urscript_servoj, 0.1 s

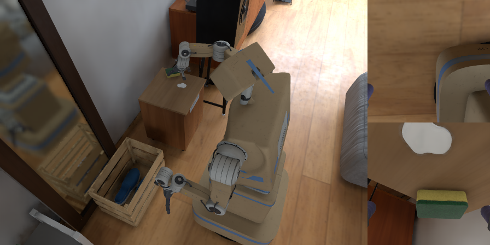R joints 98 35 -82 61 -81 -41 72, 615 -454 551, 36 -44 -82, 78 63 0, 125, tips 0 -71 146, 0 70 147. L joints 10 0 0 110 1 -114 89, 308 279 358, -17 0 -99, 0 -100 0, 126, tips 0 75 146, 0 -74 147. Torso joints 135. Camera 7 734 1658, 28 -57 -77, -91 -41 -3
servoj([1.7144, 0.6051, -1.4250, 1.0584, -1.4052, -0.7122, 1.2574]) # right
rq_move(3) # right
set_thumb([0.000, -0.071, 0.146]) # right
set_index([0.000, 0.070, 0.147]) # right
servoj([0.1783, 0.0020, -0.0038, 1.9125, 0.0153, -1.9895, 1.5605]) # left
rq_move(0) # left
set_thumb([0.000, 0.075, 0.146]) # left
set_index([0.000, -0.074, 0.147]) # left
set_torso([0.135])

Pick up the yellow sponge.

servoj([1.8386, 0.6174, -1.5113, 1.1173, -1.4719, -0.6369, 1.3450]) # right
set_thumb([0.000, -0.071, 0.147]) # right
set_index([0.000, 0.071, 0.147]) # right
servoj([0.1816, 0.0008, -0.0011, 1.9337, 0.0052, -2.0041, 1.5676]) # left
set_torso([0.110])
